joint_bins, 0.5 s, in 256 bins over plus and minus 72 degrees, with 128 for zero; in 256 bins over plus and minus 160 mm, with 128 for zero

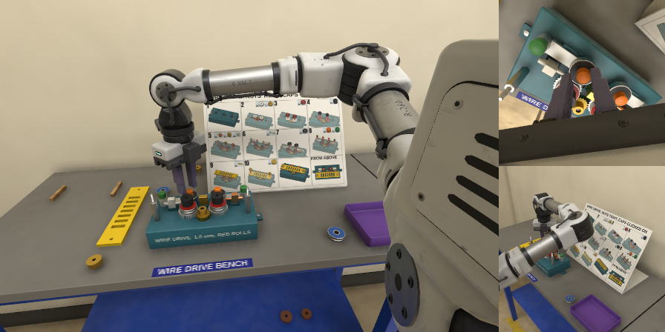R joints 18 108 -91 104 -73 85 36, 644 281 100, 1 0 -100, 76 -66 1, 24. Torso joints 605. Base. Camera 143 184 412, 88 -9 -47, -11 -99 -1

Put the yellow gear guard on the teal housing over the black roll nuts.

100 130 119 97 132 129 171 153 128 128 128 128
